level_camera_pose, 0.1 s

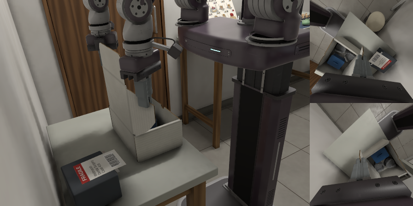R -189 284 832, -1 100 -1, 100 1 0, 2. L -49 282 560, 0 100 -1, -57 -1 -82, 2. Base. Camera 1346, -4 46 89, 100 8 0
R453571458499600499600501500002 L488571390500600499443499418002 B500500500

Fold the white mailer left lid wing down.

R457571457500600500595500469003 L490570394500600500471500404003
